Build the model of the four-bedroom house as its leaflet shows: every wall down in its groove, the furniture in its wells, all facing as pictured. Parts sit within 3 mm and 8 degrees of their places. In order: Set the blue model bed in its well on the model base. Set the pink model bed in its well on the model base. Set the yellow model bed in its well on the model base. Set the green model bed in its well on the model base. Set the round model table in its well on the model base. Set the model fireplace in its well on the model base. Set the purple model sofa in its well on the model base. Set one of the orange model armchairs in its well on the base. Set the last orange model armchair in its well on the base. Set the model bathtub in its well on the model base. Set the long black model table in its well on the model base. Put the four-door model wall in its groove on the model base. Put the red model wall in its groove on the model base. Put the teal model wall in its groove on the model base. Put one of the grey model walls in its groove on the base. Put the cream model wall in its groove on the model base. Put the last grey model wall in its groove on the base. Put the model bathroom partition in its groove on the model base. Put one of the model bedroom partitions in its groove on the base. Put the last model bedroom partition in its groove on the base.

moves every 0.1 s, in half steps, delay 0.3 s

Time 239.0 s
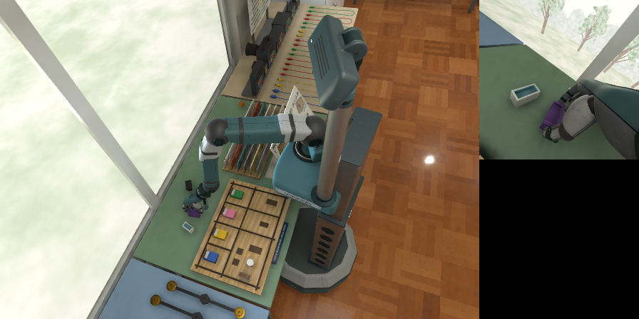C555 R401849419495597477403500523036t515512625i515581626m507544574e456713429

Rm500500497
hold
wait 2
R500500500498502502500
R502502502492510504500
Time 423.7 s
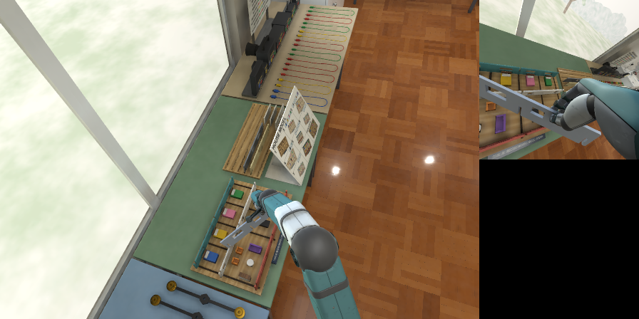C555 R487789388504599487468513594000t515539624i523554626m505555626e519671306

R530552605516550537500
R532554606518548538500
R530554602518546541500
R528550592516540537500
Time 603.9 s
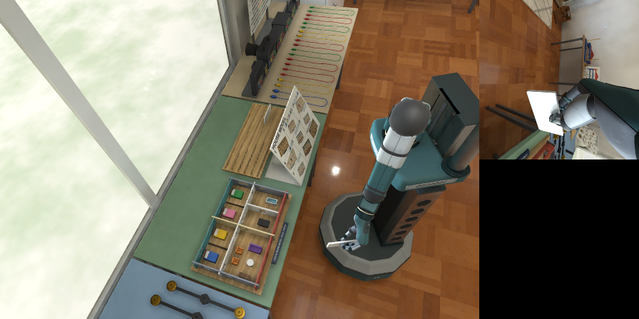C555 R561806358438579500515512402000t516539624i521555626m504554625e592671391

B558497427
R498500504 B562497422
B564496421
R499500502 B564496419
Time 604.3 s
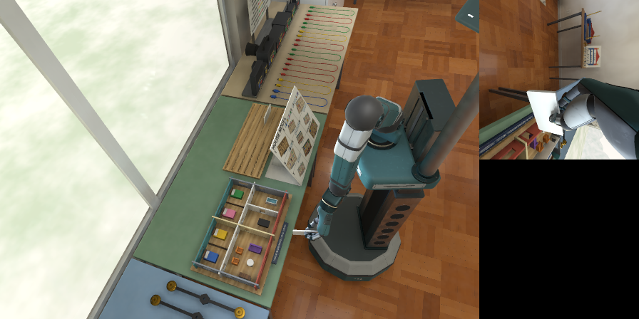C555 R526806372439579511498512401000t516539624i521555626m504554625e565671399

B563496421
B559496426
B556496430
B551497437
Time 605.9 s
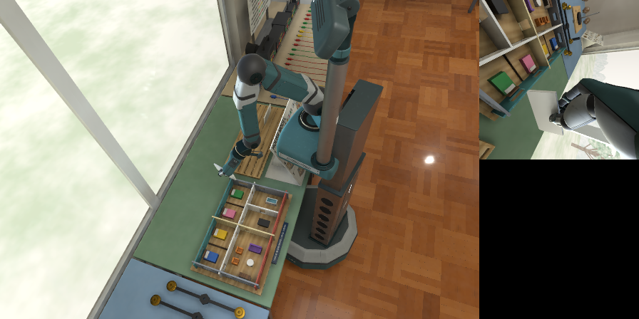C555 R446806449453579540448512415000t516539624i521555626m504554625e490671456

R516524452502484502500
R524536428502476502500
R531544409502472502500
R533544411502472502500
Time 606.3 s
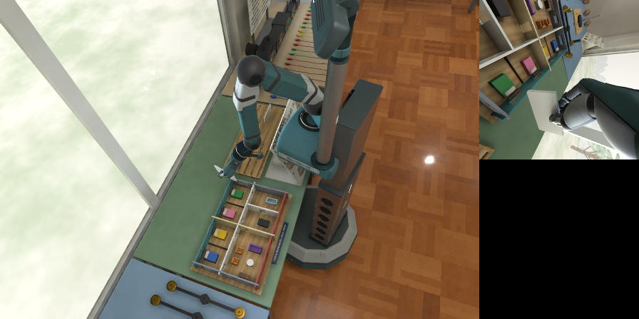C555 R447807446452579538451512414000t516539624i521555626m504554625e490671455

R528540423500476502500
R520536448500484502500
R510532471500492500500
R505520488
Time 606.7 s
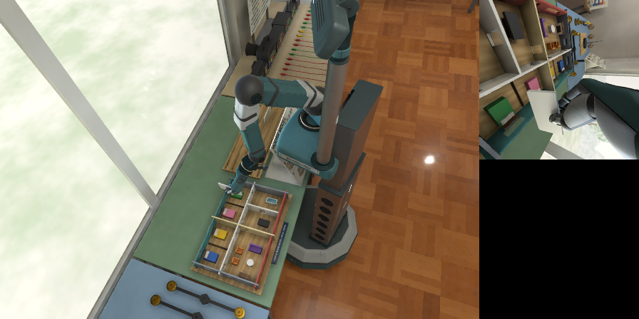C555 R452816428444577530469514406000t516539624i521555626m504554625e487680442

hold
hold
hold
hold
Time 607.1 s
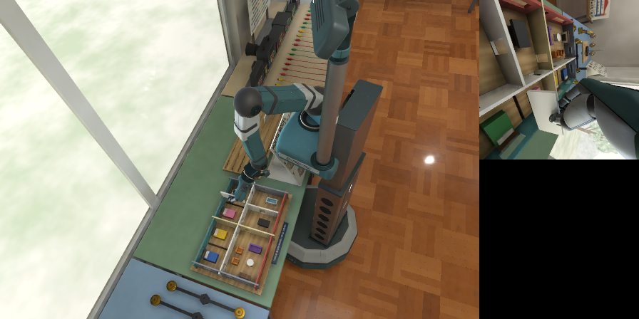C555 R453822423442577527474513404000t516539624i521555626m504554625e486687436

hold
R502500498500498500500
R502502498502498500500
R502504500
R500506500
R500504500
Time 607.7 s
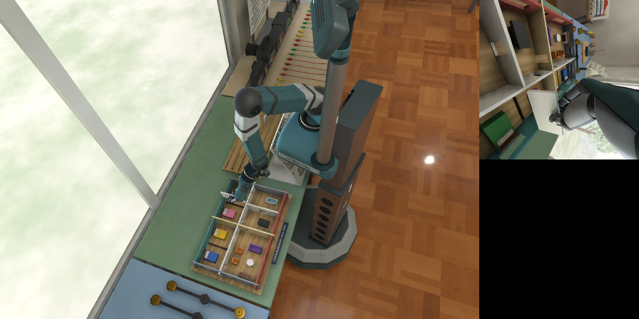C555 R454822423442577527474513404000t516539624i521555626m504554625e486687435

R500502500
R502504500
R500508500
R500510500
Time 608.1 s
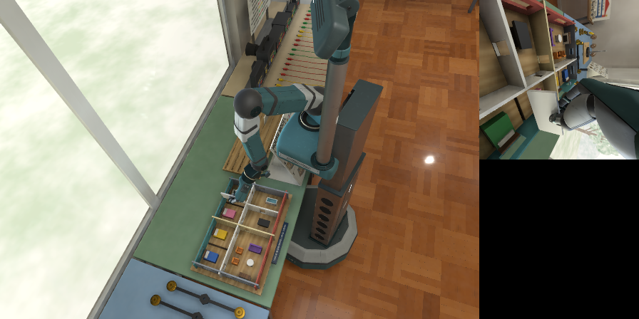C555 R454823423442577527475514404000t516539624i521555626m504554625e485687435

R500510500
R502512500
R504514502
R504514502
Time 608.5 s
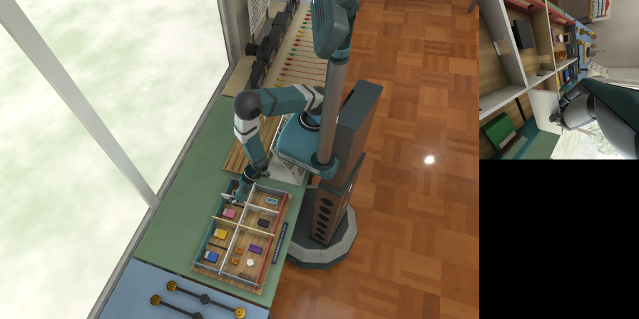C555 R454824423442577527475514404000t515539624i521554626m504554625e485689434

R502512502
R502512502
R504512500
R504510500
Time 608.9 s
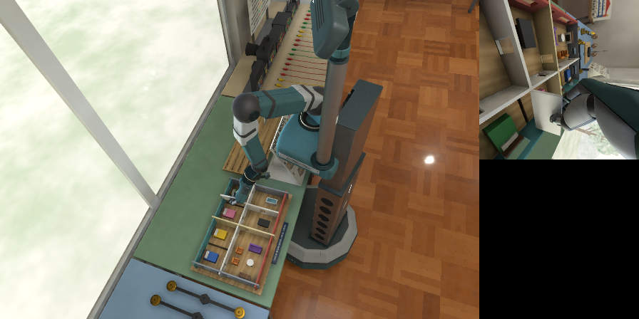C555 R454826423442577527475514404000t514539624i521554626m504555625e483691434

R504512502
R500500500500500500500
R502496500
hold
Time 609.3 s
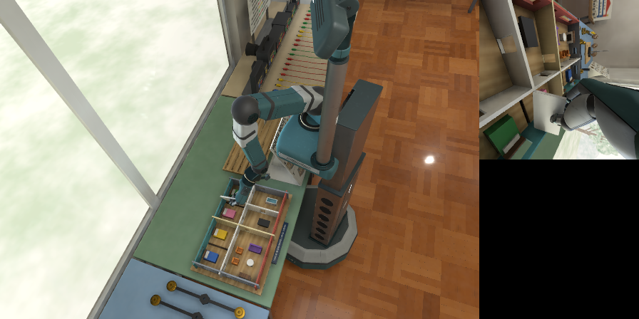C555 R454828422442577527475514404000t513540624i521554626m504555626e483693433

hold
hold
hold
R504492502500500498500
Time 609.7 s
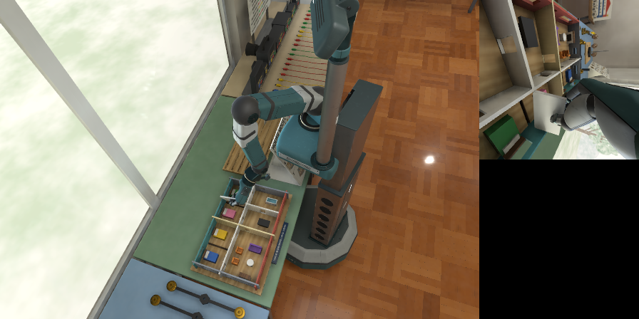C555 R454828422442577526475514404000t513540624i521554626m504555626e483693433

R504484502
R502480502
R500480502500500500500
R498480500
R500480500
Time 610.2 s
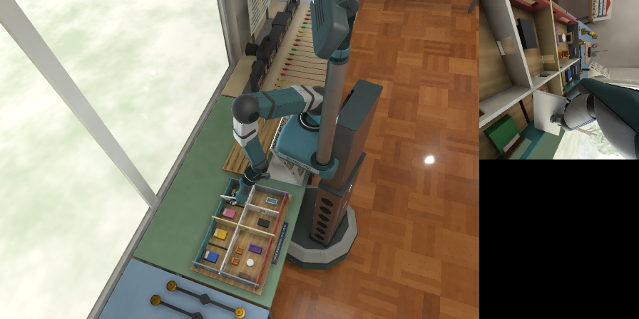C555 R454827422442577527475514404000t514540624i521555626m504555626e484691434

R500480500
R500482502
hold
R500496500
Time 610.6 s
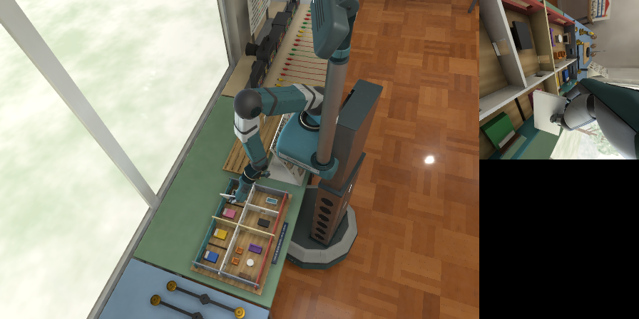C555 R454822423442577527475514404000t514540624i521555626m504555626e486687435

hold
hold
hold
R502502502497500506500
R502504504493500511500
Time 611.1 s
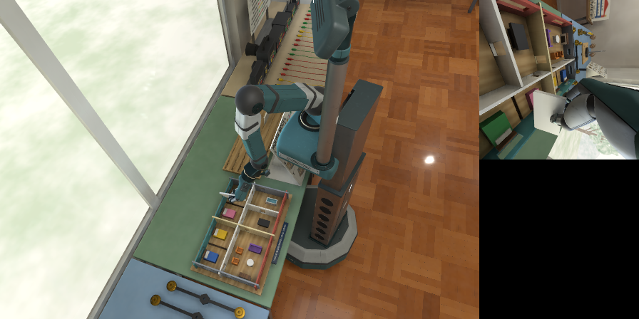C555 R454820423442577527475514404000t514540624i521555626m504555626e487685436

R502502504
hold
hold
R500500500500500500500
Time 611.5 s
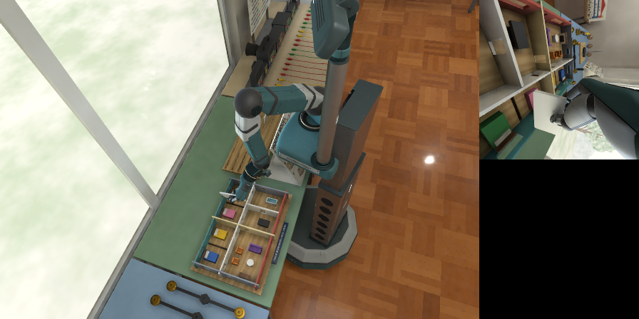C555 R454820423439575525474510404000t514540624i521555626m504555626e486687435

hold
hold
R502500502
hold
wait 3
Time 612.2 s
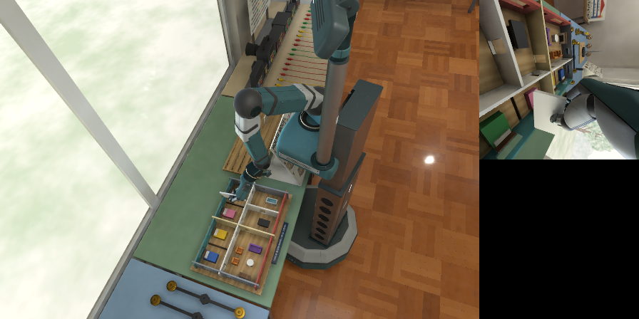C555 R454820423439575525474510404000t514540624i521555626m504555626e485687435

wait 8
R500508500
R500516500
R500512500
hold
hold
